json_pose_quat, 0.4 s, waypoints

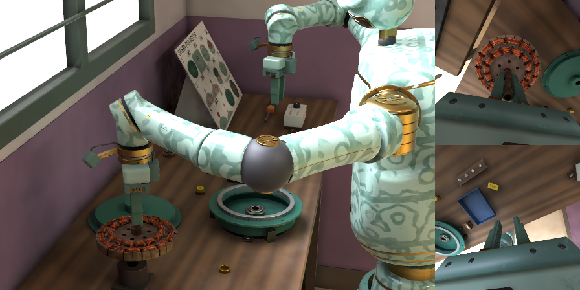R 383 -299 189, 0 0 -100, -26 -97 0, 26. L 565 374 146, 0 0 -100, 38 -92 -1, 16. Base. Camera 149 1576 801, 19 -91 -37, -98 -21 1
{"right": {"position": [0.383, -0.299, 0.189], "rotation": [0.002, -0.992, 0.129, 0.000], "gripper": 0.026}, "left": {"position": [0.565, 0.374, 0.146], "rotation": [0.002, -0.981, -0.195, 0.002], "gripper": 0.016}, "base": [0.000, 0.000, 0.000]}

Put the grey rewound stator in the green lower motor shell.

{"right": {"position": [0.382, -0.300, 0.190], "rotation": [0.003, -0.992, 0.129, -0.001]}, "left": {"position": [0.486, 0.248, 0.169], "rotation": [0.003, -0.981, -0.195, -0.005], "gripper": 0.000}}
